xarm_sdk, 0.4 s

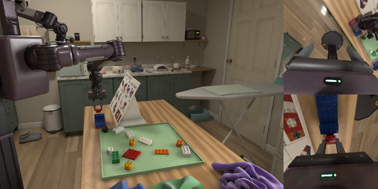R 451 -114 74, 0 0 -100, -71 70 0, 30. L 370 67 370, 0 0 -100, 0 -100 0, 110. Base. Camera -440 -956 497, 84 48 -27, 49 -87 -1
right.set_servo_cartesian([451.2, -114.1, 74.2, -179.9, -0.2, -134.8])
right.set_gripper_position(235)
left.set_servo_cartesian([369.9, 67.0, 369.7, -179.9, 0.1, 0.0])
left.set_gripper_position(850)
base.move(0.0, 0.0, 0.0)

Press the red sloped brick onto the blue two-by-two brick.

right.set_servo_cartesian([451.1, -114.3, 54.4, -179.8, -0.1, -134.8])
right.set_gripper_position(166)
left.set_servo_cartesian([369.8, 66.8, 369.6, -180.0, 0.0, 0.0])
base.move(-0.1, -0.1, 0.0)
